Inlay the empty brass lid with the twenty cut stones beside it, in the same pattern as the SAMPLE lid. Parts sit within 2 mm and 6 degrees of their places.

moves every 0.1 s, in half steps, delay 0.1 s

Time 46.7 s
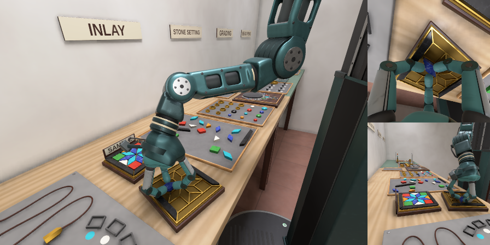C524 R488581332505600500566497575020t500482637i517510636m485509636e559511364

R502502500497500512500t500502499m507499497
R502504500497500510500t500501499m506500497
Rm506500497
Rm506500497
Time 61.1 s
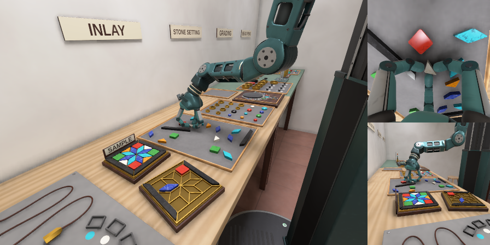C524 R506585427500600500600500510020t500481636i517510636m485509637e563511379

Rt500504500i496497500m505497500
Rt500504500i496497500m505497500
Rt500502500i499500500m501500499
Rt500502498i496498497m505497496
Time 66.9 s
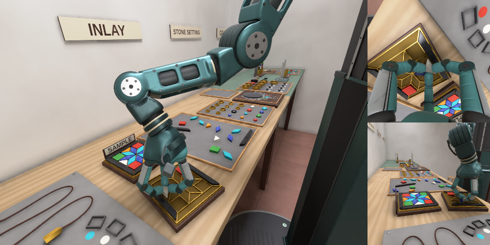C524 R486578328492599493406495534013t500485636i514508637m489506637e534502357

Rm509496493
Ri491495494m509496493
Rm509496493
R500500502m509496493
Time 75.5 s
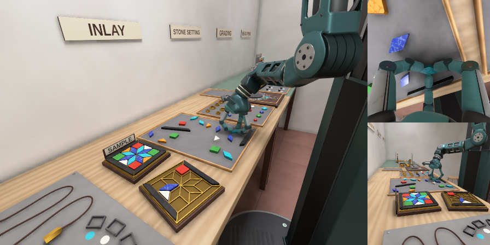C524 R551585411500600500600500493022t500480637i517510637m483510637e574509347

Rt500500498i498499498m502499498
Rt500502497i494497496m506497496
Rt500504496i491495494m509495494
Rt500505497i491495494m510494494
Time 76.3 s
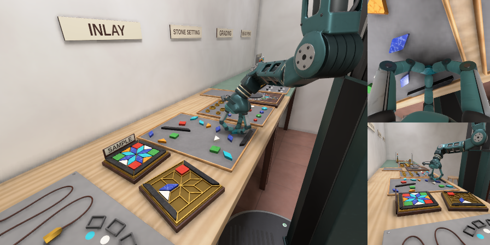C524 R551585411500600500600500493020t500482636i515509637m483510637e574509347

R500492500i491495494m511494493
R498488500
R492486499500498500500
R482484498500496500500
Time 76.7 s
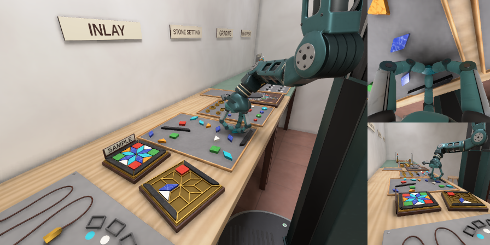C524 R551584411500600500600500493020t500482636i515509637m483510638e574509346

R459484494498490500500
R435486490498484502500
R416488480498478502500
R406490467496476502500t500503499i491496494m511494492
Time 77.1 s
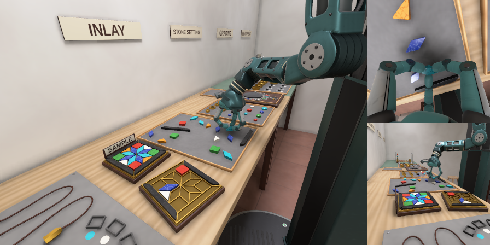C524 R543581410500600499600500500020t500482636i515509637m483510638e577509348

R403490455496476502500i490496494
R404490443496476504500i490496494
R409490430496476504500i490496493
R417490423496478504500i490496493
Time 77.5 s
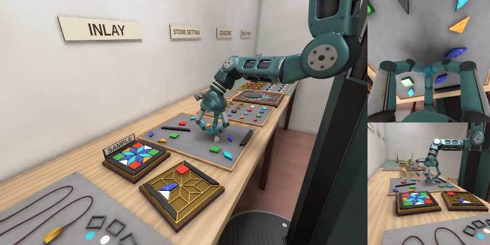C524 R523579401500600498599501517020t500482636i515509637m483510638e583510355

R424492415496478502500i490496493
R433494408496478502500i490496493
R443496401496478504500i490497493
R452498396496480504500i490497493m512494491
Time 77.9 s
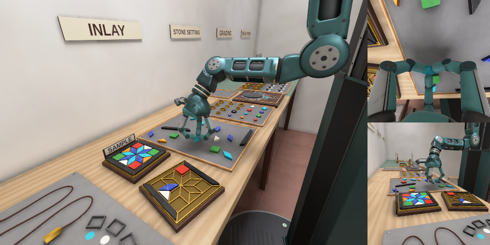C524 R507577384499600496594502533020t500482636i515509637m483510638e583511363

R460502391496480504500i490497493
R468504391496480502500i490497493
R478506392496480502500i490497493
R486506395496482502500i490497493
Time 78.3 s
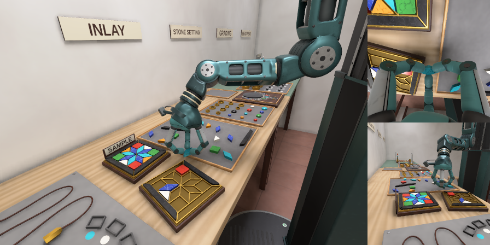C524 R499577362498600494589505546020t500482636i515509637m483510637e581511368

R494506412496486502500i490497493
R500506436498490502500i490497493
R501504466498494502500i490497493
Rt500502499i490497493
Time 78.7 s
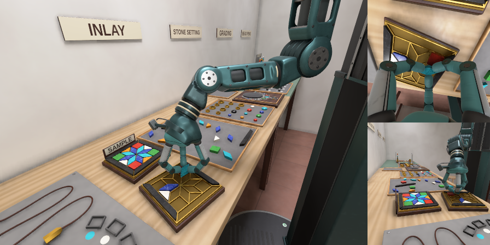C524 R497578344497600493583506555020t500482636i515509637m483510637e577511369

Ri490497493
Ri490497493
Ri490497493m512494491
Ri490497493
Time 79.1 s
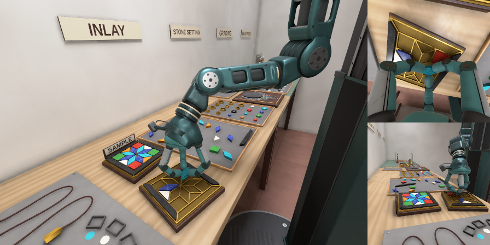C524 R497578342497600492583507556020t500482636i515509637m483510637e577511369

Ri490498493
Ri490498493
Ri490498493
Ri490498493
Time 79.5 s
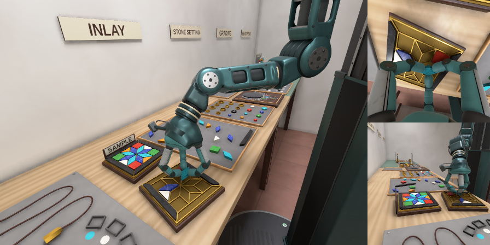C524 R497578342497600492583507556020t500482636i515509637m483510637e577511369

R500502500i490498493m512494491
R500508500i490498494m512494491
R500512500500498500500i490498494m512494491
R500512500i490498494m512494491
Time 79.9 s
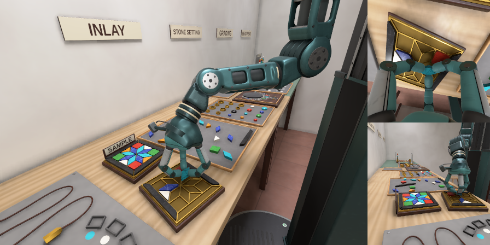C524 R497579342497600492583507556020t500482636i515509637m483510637e577511369

R500508502i490498494m512494491
R500504504i490498494m512494491
R503502506i490498494m512494491
R502502504504500498500i490498494m512494491
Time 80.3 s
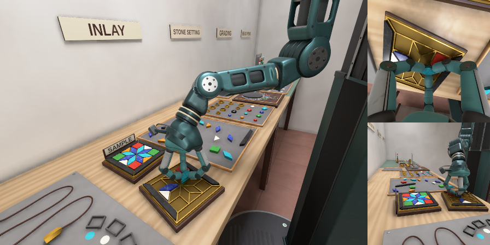C524 R497581342497600492582507557020t500482636i515509637m483510637e577512369

R502502500510500495500i490498494m512494491
R498502496512500495500t500502499i492499496m511494493
R498500496510500497500t500501499i494500497m510495494
Ri494500498
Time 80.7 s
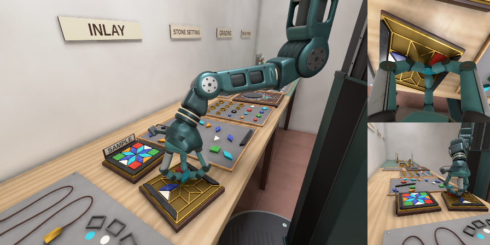C524 R497581343499600497582502557020t500481637i514508636m483510637e575512369

Ri494500498
R498500500t500502499i494500497m510495493
Rt500503498i493499496m511494492
Rt500504498i492499496m512494492
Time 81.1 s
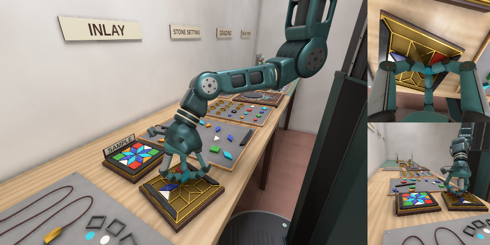C524 R497581343500600499582501557020t500481637i514508636m483510637e575512369

Ri491499495
Rt500503498i493499497m509495494
Rt500501499i498500499m503498498
Rt500499500i501500500m499500500
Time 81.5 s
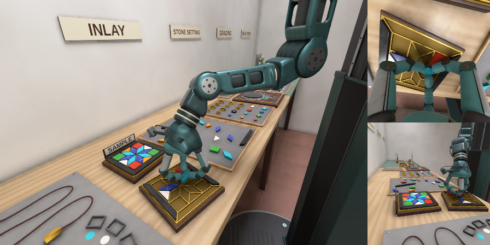C524 R497581343500600499582501557020t500481637i514508636m483510637e575512369

Rt500498500i502501500
Rt500497500m498501500
Rt500496500i505503500m496502500
Rt500495500i506504500m496502500
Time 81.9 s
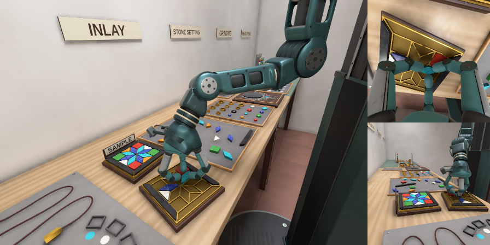C524 R497581343500600499582501557024t500479637i516509636m482510637e575512369

hold
hold
hold
hold
R500494500
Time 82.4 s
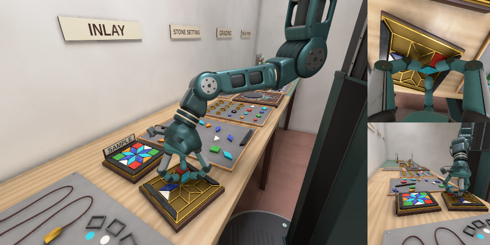C524 R497581343500600499582501557033t500475637i521512636m479512637e575512369

R500488502
R501480508500498498500
R498474518500496498500
R494474543500492500500
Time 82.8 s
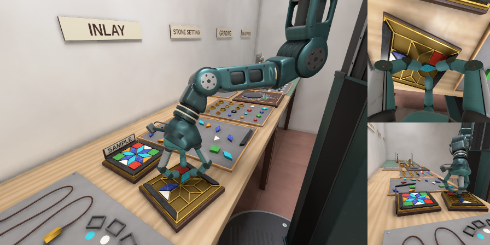C524 R497578344501600499582500558034t500475637i521512636m479512637e575512369

R491478571500486500500
R487488602502482500500
R483494622502478500500
R482500634502474500500
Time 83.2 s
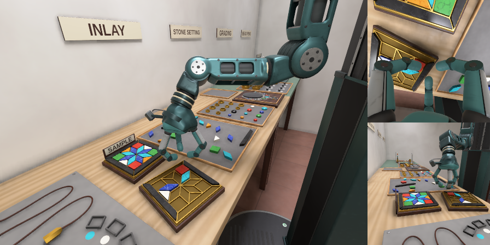C524 R495575360500600499575500566034t500475637i521512636m479512637e575512368

R481500642500472500500
R479500645502470500500
R479500645502468500500
R481502642502464500500
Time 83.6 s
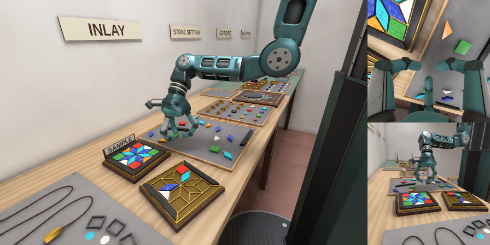C524 R491574388500600499561501580034t500475637i522512636m479512637e563511372

R483502640502462500500
R484508626502464500500
R486518608502468500500
R491526575502476500500
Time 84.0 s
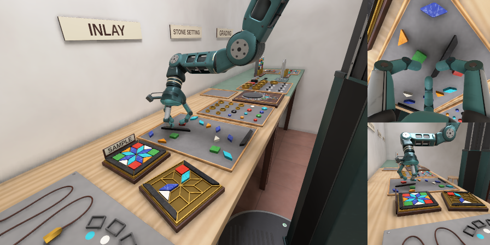C524 R488576416500600499539501592034t500475637i522512636m479512637e546505389

R494530547502484500500
R498528520502492500500
R501520506
hold
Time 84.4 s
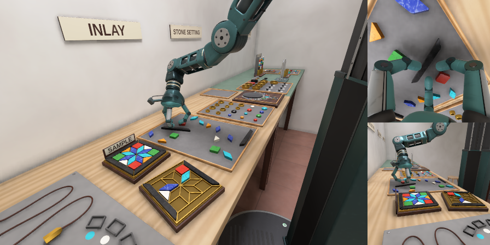C524 R487581425500600500529500596034t500475637i522512636m479512637e537497401

hold
hold
hold
hold
R498510498t500507500i496498500m505497500
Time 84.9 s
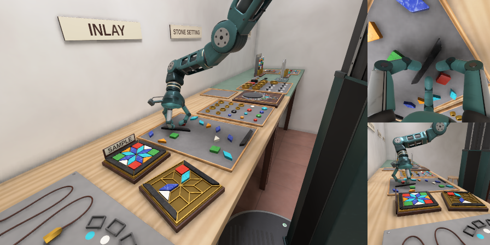C524 R487582425500600500529500596034t500475637i522512636m479512637e536497401

R498520498500498498500
R498520498i496498500
R498514500t500504500i496498500m505497500
R500508500t500503500i496498500m505497500
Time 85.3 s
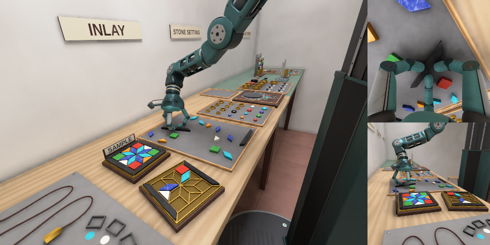C524 R486585424501600500528500596023t500481637i518510636m483510637e533494403

Rt500499500i496498500
R502502500i496497500m500500499
Ri495497500
Ri495497500
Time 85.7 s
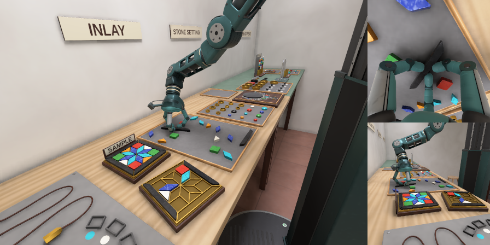C524 R486586424500600500528500596019t500480637i514508637m485508637e533494404

Ri495497500
Ri494497499
Ri494497499
Ri494496498
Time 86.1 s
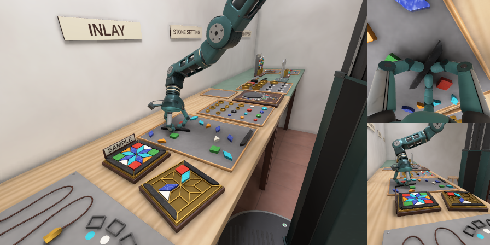C524 R486586425500600500528500596018t500480637i512507638m485509636e533494404

Rt500502499i497498497m501499499
Rt500505498i495497495m504498498
R500500500t500507496i492496493m506496496
R500496500t500506497
R500490500m503498498
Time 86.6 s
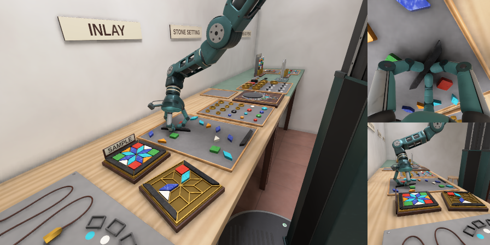C524 R486586424501600500528500596015t500480637i511506638m487507635e533494404

R500482498
R501476492
R504472480500496500500
R506470455498492500500
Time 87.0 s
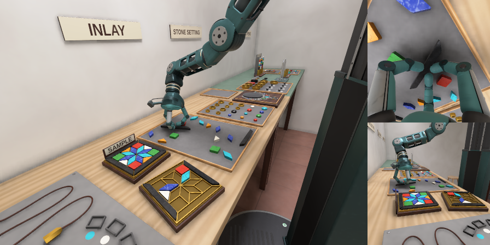C524 R486583424501600500528500596014t500480637i510506638m488507634e535496401

R509470429498486498500
R516472408498482496500
R517476398496478496500
R516484394496476498500
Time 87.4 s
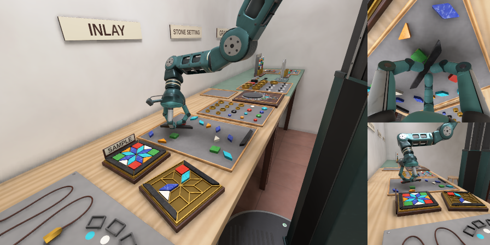C524 R489577411502600499520500598014t500480637i510506638m488507634e543503390

R516490394496474498500
R516494394494472499500
R514498394494470499500
R516500394494468499500
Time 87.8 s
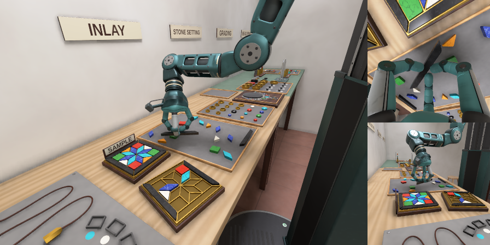C524 R492574389503600497501503600014t500480637i510506638m488507634e549508380

R518500394494466499500
R516500394494466499500i494495495m501498499
R516500394494464499500i494495495m501498499
R516500396492464499500i494495495m501498499
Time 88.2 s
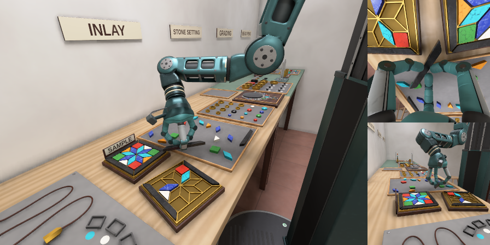C524 R496574367506600495478506597014t500480637i510506638m488507634e553509373

R516500394492464499500i494495495m501498499
R516500394492466501500i494495495m501498499
R516502396492466501500i494495495m501498499
R517506400492468501500i494495495m501498499
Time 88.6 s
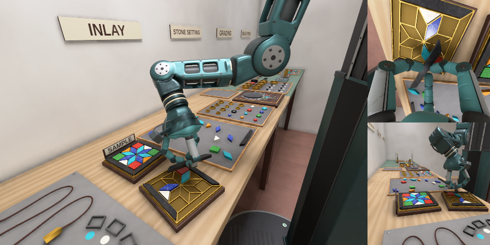C524 R499574345508599492454510588014t500480637i510506638m488507634e552509368

R513512406494470501500i494495495m501498499
R509518427494478499500i494494495m501498499
R505522451496486498500i494494495m501498499
R504518478i494494495m501498499
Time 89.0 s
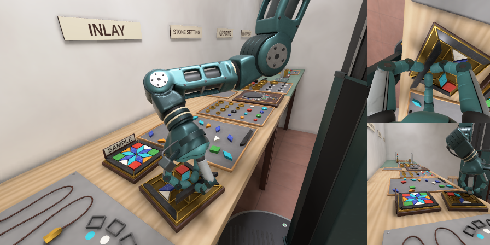C524 R502577326510599490436513576014t500480637i510506638m488507635e548508362

R501512494i494494494m501498498
Rt500506496i494494494m501498498
R498502502498500502500i494494494m501498498
Ri494494495m501498499
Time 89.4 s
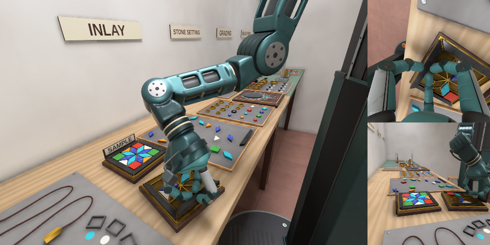C524 R503580323510599490435514574014t500480637i510506638m488507634e546507361

R500500500i495494495m501498499
Ri495494495m501498499
Ri495494495m501498499
Ri495494495m501498499
